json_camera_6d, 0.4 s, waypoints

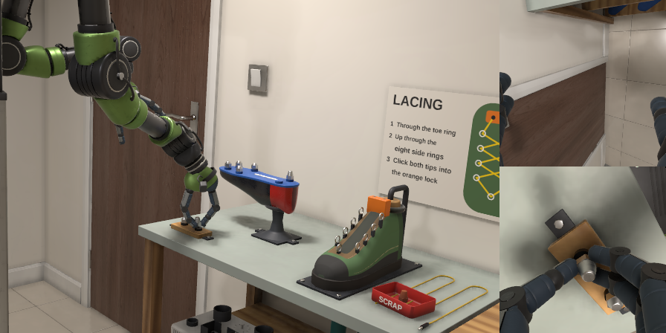R -137 149 1645, -6 98 19, -97 -1 -25, 8, tips 0 -12 144, 12 14 146, -12 13 146. L -329 -123 1835, 37 80 48, -71 57 -40, 126, tips 0 75 145, 12 -74 147, -12 -74 147. Base. Camera 1287, 6 -98 -19
{"right": {"position": [-0.137, 0.149, 1.645], "rotation": [0.243, 0.197, -0.950, -0.968, -0.014, -0.251], "gripper": 0.008, "thumb": [0.000, -0.012, 0.144], "index": [0.012, 0.014, 0.146], "middle": [-0.012, 0.013, 0.146]}, "left": {"position": [-0.329, -0.123, 1.835], "rotation": [0.594, 0.189, -0.782, -0.713, 0.575, -0.402], "gripper": 0.126, "thumb": [0.000, 0.075, 0.145], "index": [0.012, -0.074, 0.147], "middle": [-0.012, -0.074, 0.147]}, "base": [0.000, 0.000, 0.000]}

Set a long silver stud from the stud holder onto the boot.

{"right": {"position": [-0.132, 0.098, 1.636], "rotation": [0.243, 0.197, -0.950, -0.968, -0.014, -0.251], "gripper": 0.000, "thumb": [0.000, -0.008, 0.143], "index": [0.012, 0.011, 0.145], "middle": [-0.012, 0.009, 0.145]}, "left": {"position": [-0.329, -0.123, 1.835], "rotation": [0.594, 0.189, -0.782, -0.713, 0.575, -0.402], "gripper": 0.126, "thumb": [0.000, 0.075, 0.145], "index": [0.012, -0.074, 0.147], "middle": [-0.012, -0.074, 0.147]}, "base": [0.000, 0.000, 0.000]}
